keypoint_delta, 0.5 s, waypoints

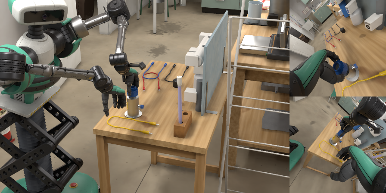R -150 842 1504, 0 100 -1, 44 1 90, 59, tips 15 10 124, 21 84 125, 4 84 125, -12 85 122, -27 84 111. L -73 870 1731, 1 100 0, -33 0 -94, 46, tips 15 -16 125, 23 -77 126, 7 -76 126, -10 -40 66, -22 -40 59. Base. Camera 1760, -1 46 89, 100 2 0

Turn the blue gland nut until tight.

R500500500502500504498500496t500500500i500500500m500500500r500500500l499504499 L501500501477500544521500454t504457485i498521495m499521492r500500495l501500497 B500500500
